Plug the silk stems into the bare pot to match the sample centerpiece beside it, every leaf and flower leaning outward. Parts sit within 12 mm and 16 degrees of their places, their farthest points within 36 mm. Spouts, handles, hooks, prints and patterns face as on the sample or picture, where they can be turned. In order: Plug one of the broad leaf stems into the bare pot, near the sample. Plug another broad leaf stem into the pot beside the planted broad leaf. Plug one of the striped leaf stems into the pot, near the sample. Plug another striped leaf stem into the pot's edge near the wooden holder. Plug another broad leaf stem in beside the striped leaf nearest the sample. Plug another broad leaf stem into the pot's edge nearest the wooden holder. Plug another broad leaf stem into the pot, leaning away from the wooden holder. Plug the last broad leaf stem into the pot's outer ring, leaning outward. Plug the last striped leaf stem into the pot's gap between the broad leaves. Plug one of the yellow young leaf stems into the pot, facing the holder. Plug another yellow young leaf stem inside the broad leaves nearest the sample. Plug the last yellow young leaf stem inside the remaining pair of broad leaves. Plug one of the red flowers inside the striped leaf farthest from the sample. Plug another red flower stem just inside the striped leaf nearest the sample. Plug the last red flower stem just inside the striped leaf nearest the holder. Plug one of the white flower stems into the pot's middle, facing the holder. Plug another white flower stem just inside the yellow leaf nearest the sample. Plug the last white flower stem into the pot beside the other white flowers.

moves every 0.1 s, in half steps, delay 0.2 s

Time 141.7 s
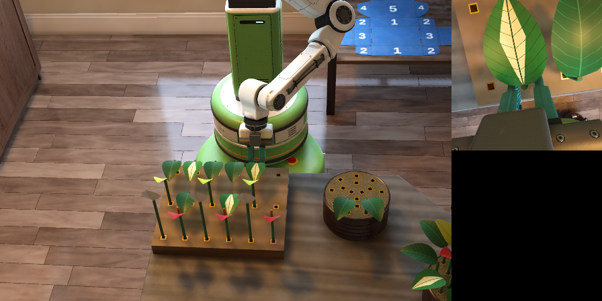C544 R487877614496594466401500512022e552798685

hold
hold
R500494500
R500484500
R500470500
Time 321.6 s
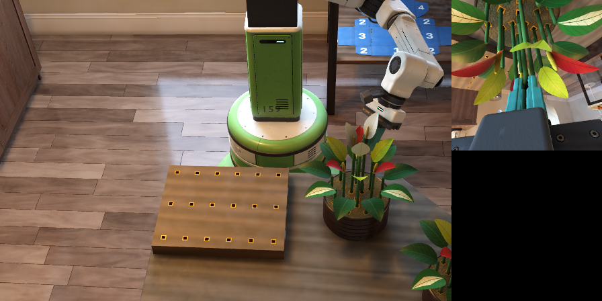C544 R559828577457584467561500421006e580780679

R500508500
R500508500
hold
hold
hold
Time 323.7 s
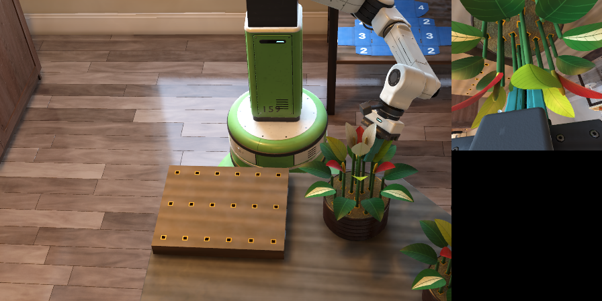C544 R559837577456584467561500420012e578785679

R504490502
R508482507
R513474511
R517466513
R521458516
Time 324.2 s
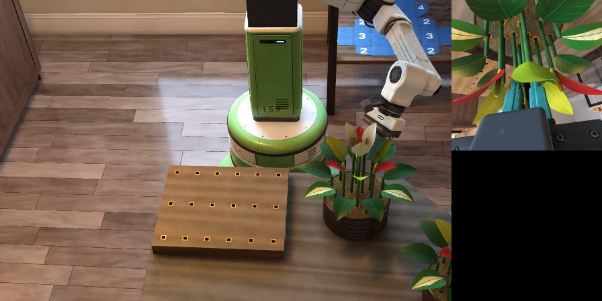C544 R560835578456584467561501421013e578784679

R522454518500500500515
R524452518
R524452518500500500540e511470515
R524454518500500500540e511468515
R522456518500500500540
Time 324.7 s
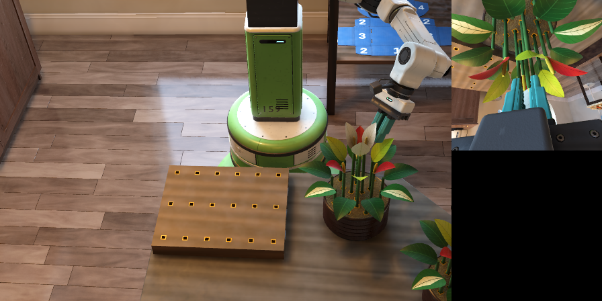C544 R566823582457584467561500421013e580778683

R521460516500500500540
R520462514500500500540
R517468513501500502540
R514472513501500502540
R509478508500500500540
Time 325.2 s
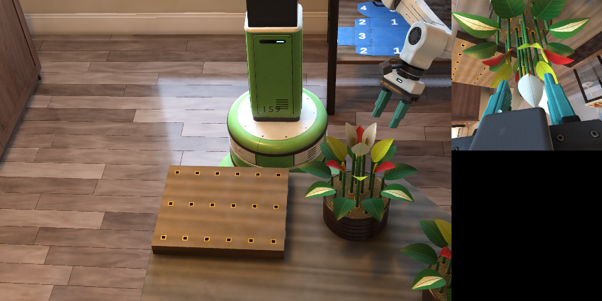C544 R572812587457584467561500421052e582771687

R507484505500500500532
R504490502
hold
R501498502
hold
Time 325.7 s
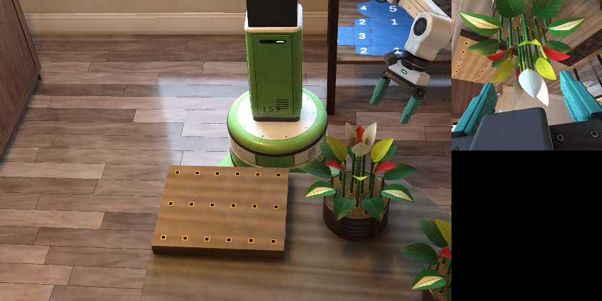C544 R574808588456584467561501421089e583769688

hold
hold
hold
hold
hold
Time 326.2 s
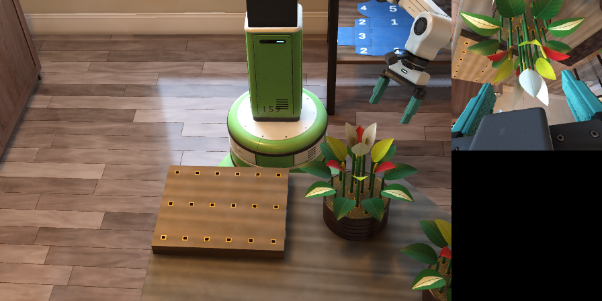C544 R574808589456584467561501421094e583769688

hold
hold
hold
hold
hold
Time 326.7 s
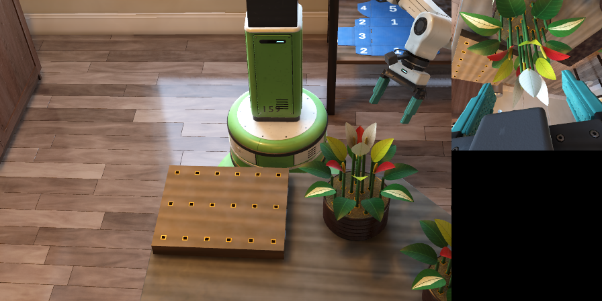C544 R574808589456584467561501421094e583769688

done
